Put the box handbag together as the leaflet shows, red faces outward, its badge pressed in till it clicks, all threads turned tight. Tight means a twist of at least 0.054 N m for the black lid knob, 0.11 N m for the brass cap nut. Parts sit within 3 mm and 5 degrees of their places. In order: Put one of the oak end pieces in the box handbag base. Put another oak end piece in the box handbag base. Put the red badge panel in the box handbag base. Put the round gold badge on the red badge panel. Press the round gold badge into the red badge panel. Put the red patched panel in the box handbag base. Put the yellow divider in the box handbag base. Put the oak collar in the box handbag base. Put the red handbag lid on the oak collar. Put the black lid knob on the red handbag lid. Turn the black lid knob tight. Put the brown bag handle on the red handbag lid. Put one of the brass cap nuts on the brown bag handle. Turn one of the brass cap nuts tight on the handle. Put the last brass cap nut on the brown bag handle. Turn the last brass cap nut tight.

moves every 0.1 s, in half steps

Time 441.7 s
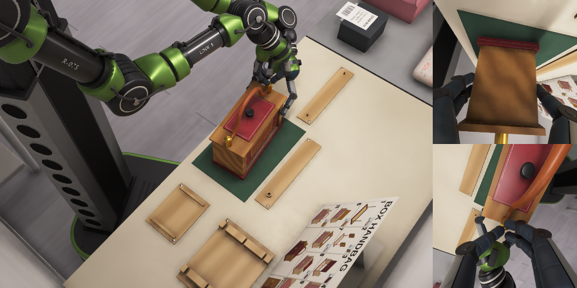C560 R524763454498600499400498502000t500491645i512507646m488506645e438701403 L523791454455558433583500445094t500556645i512444646m488445647e468702492

R502506501503406497500 Lt500495501i500504501m500505501
R502516499503456497500 Lt500497501i500503501m500504501
R499514498502522499500 Li500503500m500503500
R497510497502576499500 Lt500495500i500505500m500505500
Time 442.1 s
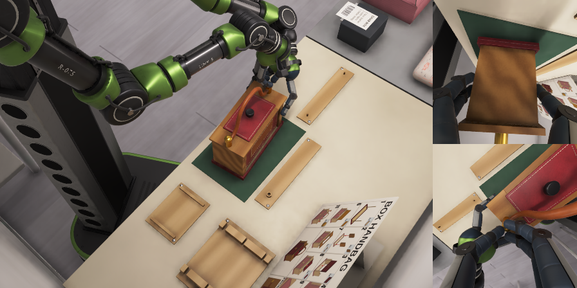C560 R525765454499600500405499468000t500491645i512506645m488506645e437702400 L523791454455559433583500445096t500557646i512444647m488444647e468702492

R497506497500616500500m500500501 Lt500491501i500508501m500508501
R499506496499638498500m500501502 Lt500490501
R499504496499650498500i500502501m500502503 Lt500492501i500506501m500506501
R499504496499654496500i500504502m500503504 Lt500494500i500505500m500505500
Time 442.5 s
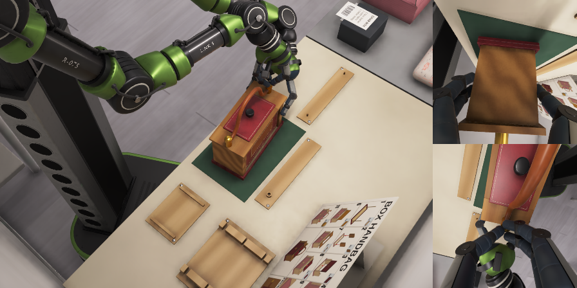C560 R524765454498600501403498525000t500491646i512505645m488505644e441698406 L523791454455559433583500445095t500556645i512445647m488445647e469702492

R499504496497656497500i500505502m500504504
R499504496498656499500i500505502m500507504
R496506495496656499500i500499500m500503501 Lt500495501i500503500m500503500
R496504493496656501500m500505500 Lt500496501i500502500m500502500
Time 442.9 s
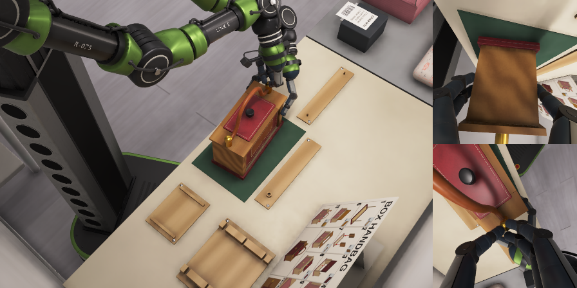C560 R524765454500600502466498594000t500491645i512509647m488505646e453689416 L523791454455559433583500445095t500557645i512445646m488445647e469702492

R493494491496622501500i500494497 Lt500497501
R493484491i500492496 Lt500498501i500502501m500501501
R496482493496500501500i500490495m500499500
R499486496498432501500t500501500i500489496m500498500 Lt500497500m500502500
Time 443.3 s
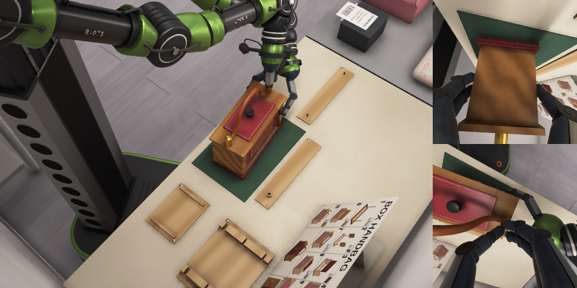C560 R524764454500600501514499599000t500491645i512503643m488509646e460682420 L523791454455558433583500445097t500557646i512443646m488443647e468703492

R499492498500382500500i500500501 Lt500493500i500506500m500506500
R499496498500358500500t500501500i500504502 Lt500488501i500510501m500510501
R499496498499350498500t500501500i500505502m500499500 Lt500486501i500512501m500511501
R499498498499348498500t500500499 Lt500490501i500508501m500508501
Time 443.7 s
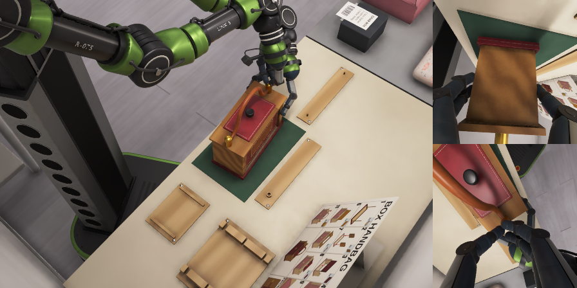C560 R524763454499600501446498584000t500491646i512504644m488507645e449692414 L523791454455559433583500445094t500556645i512445647m488445647e468702492

R500498500499346496500t500499500 Lt500493501i500506501m500505501
R500498500501346496500 Lt500495501i500504501m500504501
R499496502501352496500 Lt500496500i500504500m500504500
R501496502501358496500i500501500 Lt500494500i500505500m500505500
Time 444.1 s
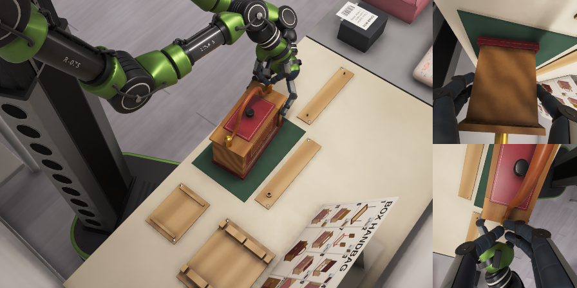C560 R524763454498600500403498524000t500491645i512505645m488506645e439700404 L523791454455558433583500445095t500556646i512444647m488444647e468702492

R501500502503382495500 Lt500491501i500508501m500507501
R502510501503424497500 Lt500492501i500506501m500506501
R500516500503482497500 Lt500494501i500504501m500504501
R499514498502546499500 Lt500496500i500504500
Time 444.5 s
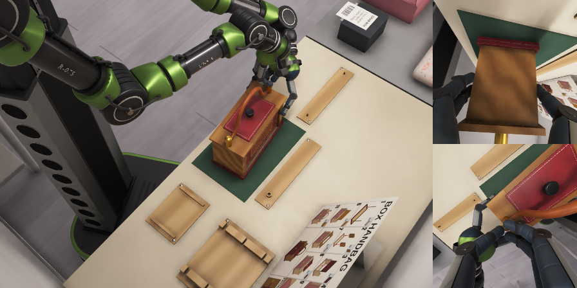C560 R525764455499600499406499465000t500491646i512506645m488506645e437702400 L523791454455559433583500445095t500556645i512444647m488444647e469702492

R497508497502594499500 Lm500504500
R496506495500628500500i500501501 Lt500495501i500505500m500505500
R499506496499644498500i500502502m500501502 Lm500504500
R499504496499652498500i500504503m500503503 Lt500496501i500503500m500502500
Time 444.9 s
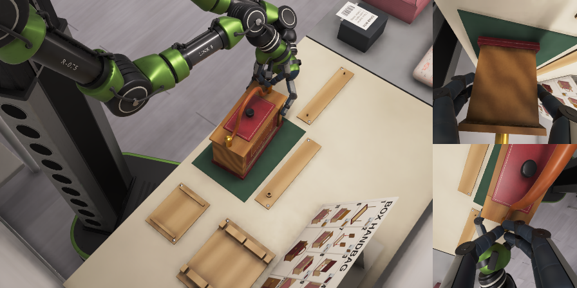C560 R524765454498600501403498523000t500490646i512504644m488505644e440699405 L523791454455559433583500445095t500557645i512445646m488445647e469702492

R499504496498656499500t500501500i500506504m500504504 Li500502500
R498504494498656499500i500508504m500506504 Lt500497500
R496506495498656499500i500509504m500508504 Lt500496501
R496506495496656499500
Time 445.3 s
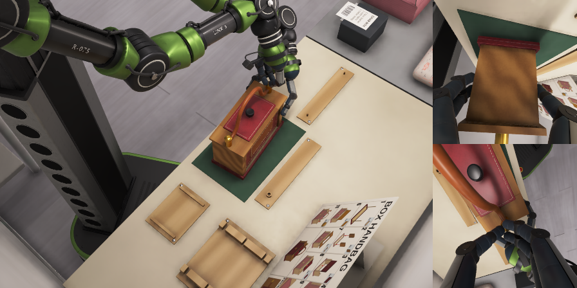C560 R524765454499600502455498589000t500491646i512505646m488505645e451691415 L523791454455559433583500445096t500557645i512444646m488444647e469702492

R495504495496644499500
R496494495496602501500 Li500503501
R496488495496558501500 Lt500493501i500505501m500505501
R496486495 Lt500492501i500506501
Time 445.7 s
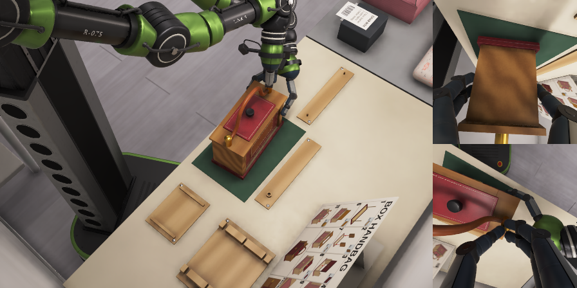C560 R524764454500600501514499599000t500491646i512507647m488506646e461681420 L523791454455558433583500445096t500557646i512444646m488444647e469702492

Ri500496497m500497498 Lt500491501i500507501m500507501
R495492497m500495497 Lt500490501i500508501m500509501
Lt500490500i500509501
hold
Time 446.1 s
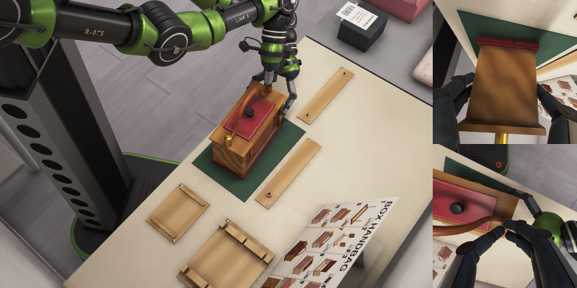C560 R524763453500600500520500598000t500491646i512507646m488507646e461680420 L523791454455559433583500445095t500556646i512444647m488445647e468703492

hold
Lt500491501i500508501m500507501
Lt500493501i500506501m500506501
Lt500495501i500505501m500505501
Li500505500m500505500
Lt500493500
Lt500490501i500507501m500507501
Li500507501m500507501
Lt500493501i500506501m500506501
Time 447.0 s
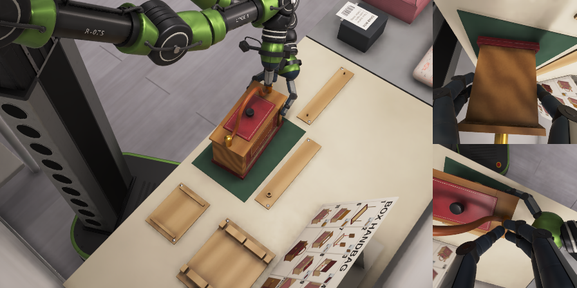C560 R524763453500600500520500598000t500491646i512506645m488507646e461680421 L523791454455559433583500445095t500556646i512444647m488444647e468702492

R498498499500488500500 Lt500495500i500505500m500505500
R499498498502446499500
R500500500502400499500 Lt500494501
R499500498500368500500 Lt500495501i500504501m500504501
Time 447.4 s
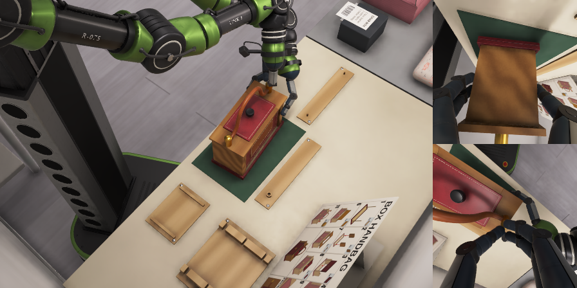C560 R524763454500600502487498599000t500491646i512506645m488506646e458684419 L523791454455558433583500445095t500557645i512444646m488444647e468702492

R499498498499354498500 Lt500496501i500503501m500503501
R499498498499350498500 Lt500497500m500502500
R500498500499348496500 Lt500495500i500504500m500504500
R500498500499346496500 Lt500491501i500507501m500507501
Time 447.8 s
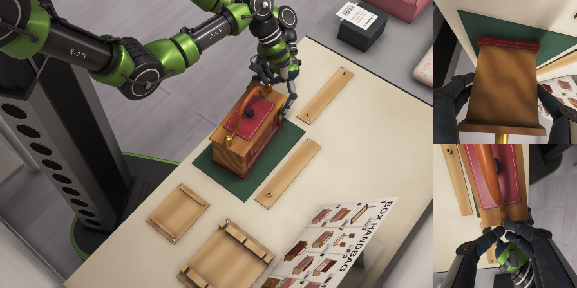C560 R524763454498600501417498556000t500491646i512506645m488506646e445695410 L523791454455558433583500445095t500557645i512444646m488444647e468702492

R500498500501348496500
R501498502501354498500 Lt500494501i500505501m500505501
R501498502503362497500 Lt500496500i500504500m500504500
R501504502503398495500 Lt500495500i500505500m500505500
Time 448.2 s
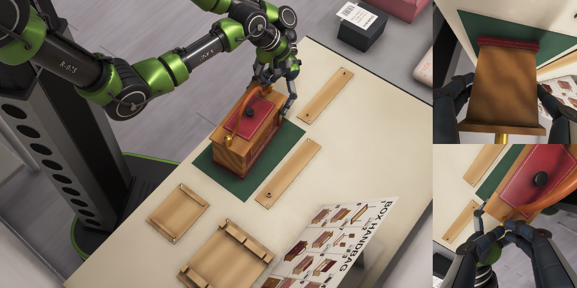C560 R524763454498600499403498478000t500491646i512506645m488506646e438701402 L523791454455559433583500445095t500557645i512444647m488444647e469702492

R500512500 Lt500493501
R500514500503510497500 Lt500495501i500504501m500504501
R499510496502568499500 Lt500496501i500503501m500503501
R497508497502610501500 Lt500497500i500502500
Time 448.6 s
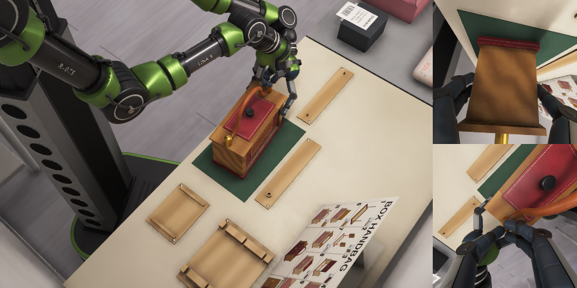C560 R524765454499600500403499476000t500491646i512506645m488506645e437701400 L523791454455559433583500445096t500557645i512444647m488444647e469702492

R499506496500636500500 Lt500495500i500504500m500504500
R499506496499648498500i500501501m500501502 Lt500491501i500507500m500506500
R499504496498654499500t500499500i500502502m500502503 Li500506500
R498504494497656497500i500503503 Lt500494501i500504500m500504500
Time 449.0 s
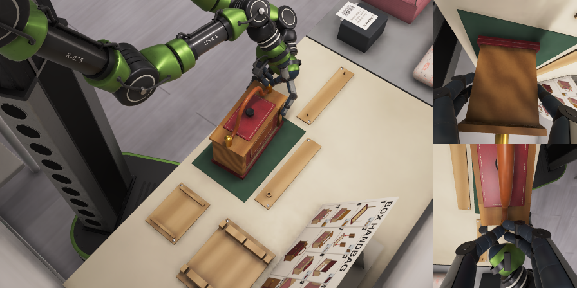C560 R524765454499600502420498560000t500491646i512505645m488505645e443697408 L523791454455559433583500445095t500557645i512445646m488445647e469702492

R498506494498656499500i500504504m500504504 Lt500496501i500503501m500503501
R496506495498656499500i500506504m500506504 Lt500497501i500502501m500502501
R496506495496656499500i500507503m500508504 Lm500501500
R496502493496630501500 Lt500495500i500503500m500502500
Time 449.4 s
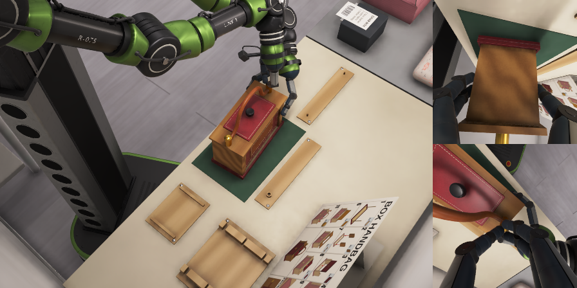C560 R524765454500600502483498599000t500490646i512504646m488504645e456686418 L523791454455559433583500445096t500558646i512444647m488445647e469702492

R496492493496584501500 Lt500491500i500506500m500505500
R498488492496516501500 Lt500487501i500509501m500509501
R499488496498444501500t500501500i500500499m500501499 Lt500489501i500508501m500508501
R499490498500390500500i500496497 Lt500493501i500506501m500506501
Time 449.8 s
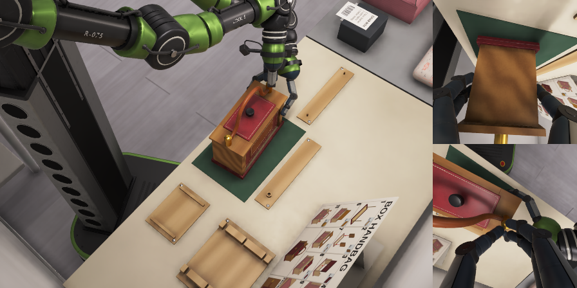C560 R524764454500600501498499600001t500491646i512508647m488508647e459682420 L524791454455558433583500445094t500556645i512444646m488444647e468703491

R498494499500362500500 Lt500496501i500505501m500505501
R499496498499352498500i500499499 Lt500497500i500504500m500504500
R499498498499348498500 Lm500503500
R500498500499346496500 Lt500493501i500505500m500504500
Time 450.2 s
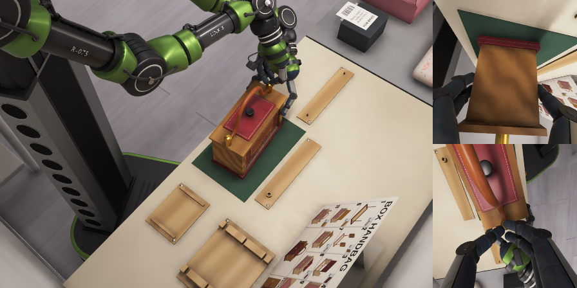C560 R524763454498600501425498566000t500491646i512506645m488506645e447694412 L523791454455558433583500445095t500557645i512445646m488445647e468702492

R500498500499346496500 Lt500494501i500504500m500503500
R501496502501350496500 Lt500495501i500503500m500502500
R499496502501358498500 Lt500497500i500502500
R501500502503376497500 Lt500498500m500502500
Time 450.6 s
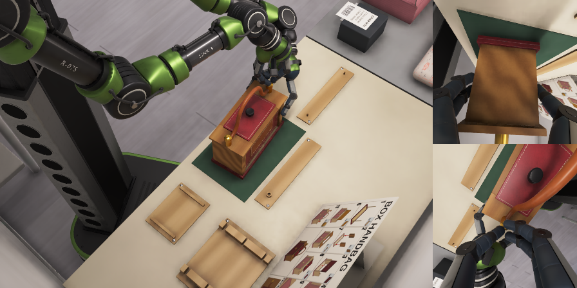C560 R524763455498600499401498488000t500491646i512506645m488506645e439701403 L523791454455559433583500445096t500557645i512444646m488444647e468702492

R501508502503416497500 Lm500501500
R500516500503468497500 Lt500498501i500501501
R499514498501534498500
R499508496502586499500 Lm500501500
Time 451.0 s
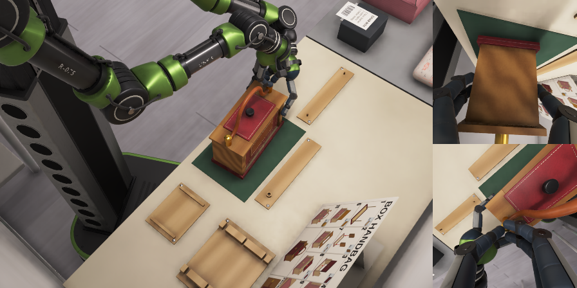C560 R524765455499600500403499475000t500491646i512505644m488506645e437702400 L523791454455559433583500445097t500558645i512444647m488444647e468702492

R496506495500622500500i500501501 Lt500495500i500504500m500503500
R498504494500642500500i500503503m500500502 Lt500491501i500507501m500506501
R498504494499650498500t500499500i500506504m500499502 Lt500487501i500509501m500509501
R498504492497654497500i500508505m500498502 Lt500490501i500507501m500507501
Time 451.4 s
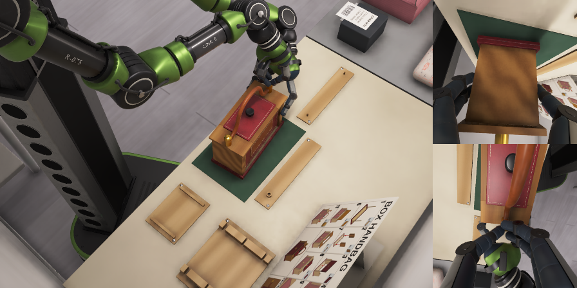C560 R524765454499600502413498549000t500491646i512502644m488508647e442698407 L523791454455559433583500445094t500556646i512445647m488445647e469702492

R496504493497656497500i500512505m500496499 Lt500492501m500505501
R494504493498656499500t500500499i500516506m500495497 Lt500493500i500505500
R494504493498656501500 Lm500504500
R494502493496650501500t500501500i500505502m500499498
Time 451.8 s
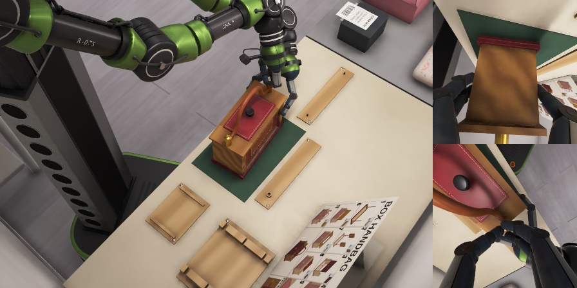C560 R524765454500600502481498598000t500490645i512502644m488506646e454688417 L523791454455559433583500445095t500557645i512445646m488445647e469702492

R494494493496612501500i500508503m500499498 Lt500495501i500504500m500503500
R494486493496560501500i500512505m500501499 Lt500496501i500503500
R495484495498484501500t500501501i500516506m500501500 Lt500497501m500502501
R497488497500420500500i500515505m500501501 Lt500498500i500502500
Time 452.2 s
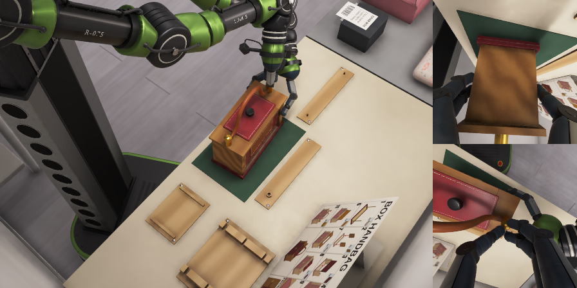C560 R524764454500600501507499600002t500491646i512514649m488506645e460681420 L523791454455558433583500445096t500557645i512444646m488444647e468703491

R498492499500376500500i500501500
R499494498498356499500t500500499i500492497 Lt500495501i500505501m500505500
R501496498498350499500i500489496 Lt500494501
R502498499498348499500 Lm500503500
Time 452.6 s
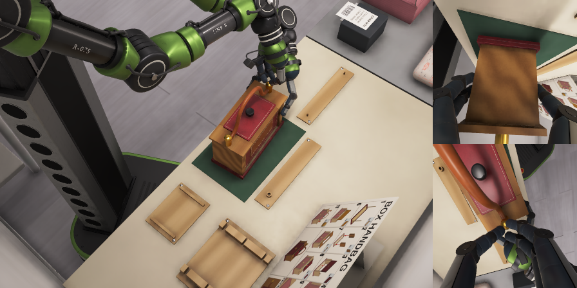C560 R524763454499600501434498575000t500492645i512509646m488506645e449692413 L523791454455559433583500445095t500557645i512445647m488445647e468702492

R500498500499348498500t500499500
R500498500501348498500 Li500504500
R498498501503352495500i500499500
R501496502503360495500
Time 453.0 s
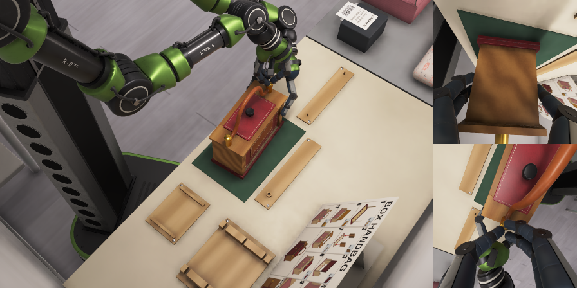C560 R524763454498600499400498500000t500491645i512507646m488506645e439700404 L523791454455559433583500445095t500557645i512444646m488445647e468702492

R501502502503390495500
R502512501503434497500
R500516500501496498500 Lt500496501
R498512499502556499500 Li500503501
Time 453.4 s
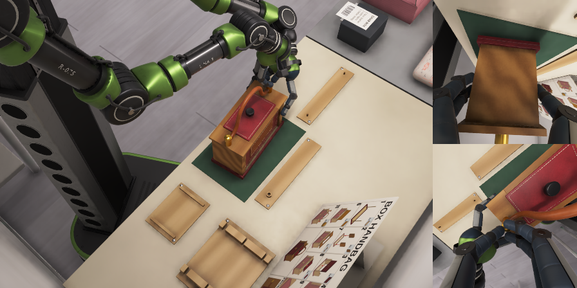C560 R525765455500600500405499468000t500491645i512506646m488506645e437702400 L523791454455559433583500445096t500557646i512444646m488445647e468702492

R497506497502602499500
R497506497502632499500m500500501 Lt500494501i500505501
R499504496499646498500m500501502 Lt500490501i500507501m500506501
R499504496498654499500i500503501m500503503 Lt500488501i500509501m500508501
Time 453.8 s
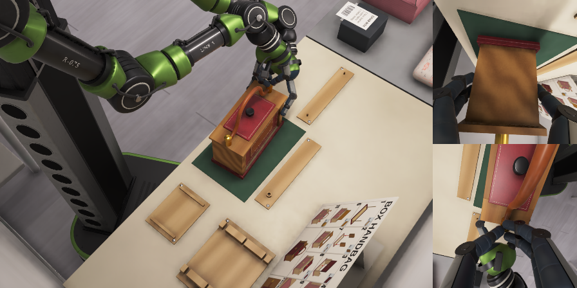C560 R524765454498600501404498527000t500491645i512505645m488505644e441699405 L523791454455559433583500445095t500557646i512445647m488445647e469702492

R498504494498656499500i500504501
R498504494498656499500i500505502m500504504
R496504495498656499500m500505504 Lt500490500i500508500
R496504495496656499500t500501500i500499500m500507504
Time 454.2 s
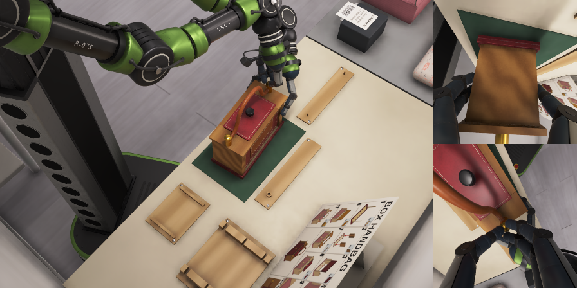C560 R524765454500600503468497595000t500491645i512509647m488504645e452690415 L523791454455559433583500445094t500557645i512445647m488445647e469702492

R496500493496638501500m500509504
R495492491494594502500i500497499m500512505 Lt500492501i500505500m500504500
R495482491t500501501i500497499m500505502 Lt500494501i500504501m500503500
Ri500494497m500497498 Lt500496501i500503501m500502500
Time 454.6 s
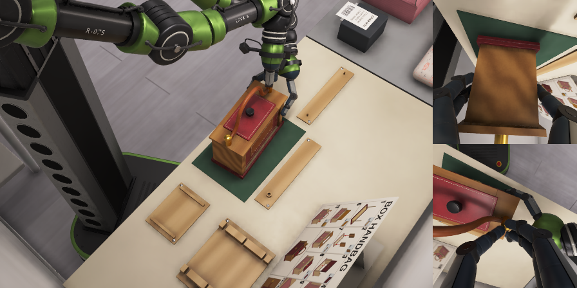C560 R524764454500600500518500598001t500492646i512507646m488513649e461680421 L523791454455558433583500445095t500556645i512444646m488444647e468703492

Rt500499500i500492496m500494496 Lt500497500i500503500
R495494497500502500500i500498499m500494497 Li500504500
Ri500502501 Lt500495501i500505501m500504501
Lt500495501i500504501
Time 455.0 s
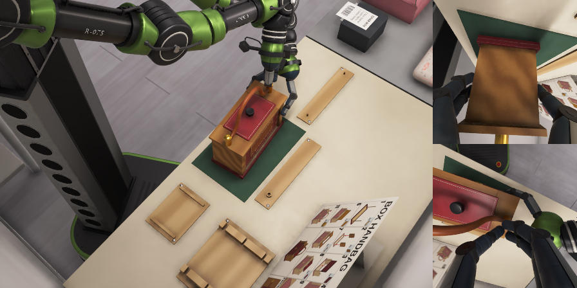C560 R524763453500600500520500598000t500491646i512504644m488507646e462680421 L523791454455559433583500445095t500557645i512444646m488445647e468702492

Lt500497501i500502500m500502500
Lt500495501i500504500m500503500
Lt500492501i500506501m500506501
Lt500491501i500507501
hold
Lm500506500
Lt500490501i500508501m500507500
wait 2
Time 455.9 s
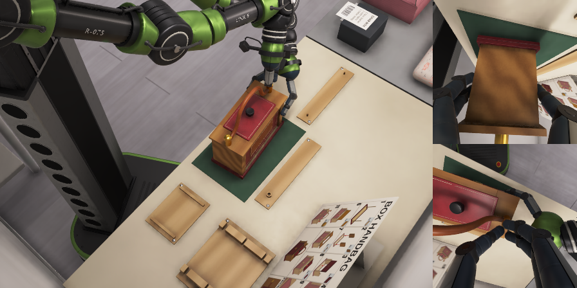C560 R524763453500600500520500598000t500491646i512505645m488507646e462680421 L523791454455559433583500445094t500556646i512445647m488445647e468702492

R498498501500452500500 Lt500491500i500507500m500506500
R501498502502404499500
R501500502500366500500 Lt500492501
R500498500499352498500 Lt500494501i500505501m500504501
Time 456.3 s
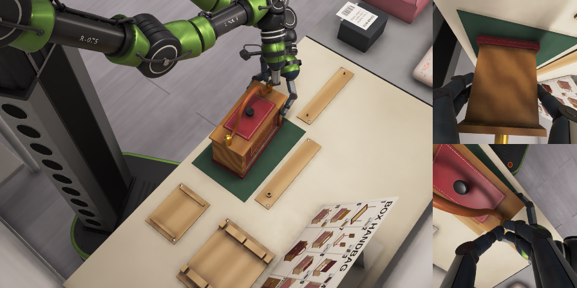C560 R524763454500600502479498598000t500491646i512505645m488507646e455686418 L523791454455558433583500445094t500556645i512444646m488445647e468703491

R499498498499348498500 Lt500496501i500504501m500503501
R499498498499348498500 Lt500497500i500503500m500502500
R500498500499348496500 Lt500496500i500503500
R500498500501348496500 Lt500493501i500505501m500505501
